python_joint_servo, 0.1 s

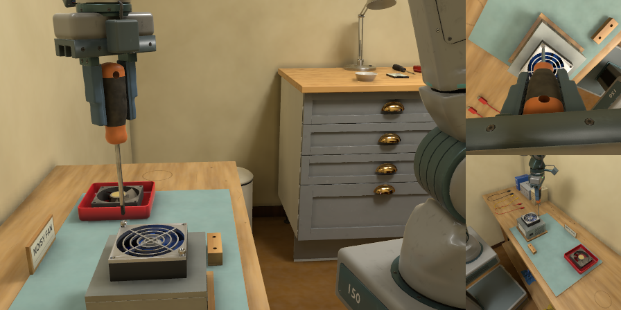R joints 16 11 -4 96 0 73 -140, 491 -146 284, -1 0 -100, -86 -51 1, 32. Torso joints 462. Camera 504 438 408, -27 -91 -30, -96 28 0
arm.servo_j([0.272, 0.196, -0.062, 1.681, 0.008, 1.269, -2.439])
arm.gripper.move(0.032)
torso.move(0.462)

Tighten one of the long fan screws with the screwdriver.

arm.servo_j([0.274, 0.200, -0.062, 1.694, 0.009, 1.252, -2.441])
arm.gripper.move(0.022)
